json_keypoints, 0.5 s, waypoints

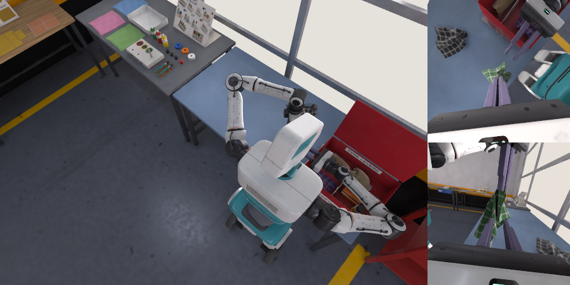R 356 59 212, 2 99 -11, 100 -2 0, 28. L 355 145 308, 0 0 -100, -73 -69 0, 3. Base. Camera -379 -138 1489, 30 39 -87, 69 -72 -8
{"right": {"points": [353.2, -59.9, 225.4, 332.2, 60.0, 212.5, 380.0, 58.8, 212.3]}, "left": {"points": [354.7, 145.2, 428.2, 346.8, 137.2, 308.1, 363.6, 153.0, 308.2]}, "base": [0.0, 0.0, 0.000]}

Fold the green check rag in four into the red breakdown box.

{"right": {"points": [358.0, -16.8, 220.5, 338.0, 103.6, 211.6, 385.7, 102.1, 211.5]}, "left": {"points": [354.7, 145.3, 428.3, 345.7, 136.3, 308.3, 364.6, 154.0, 308.3]}, "base": [-0.1, 0.0, 0.000]}
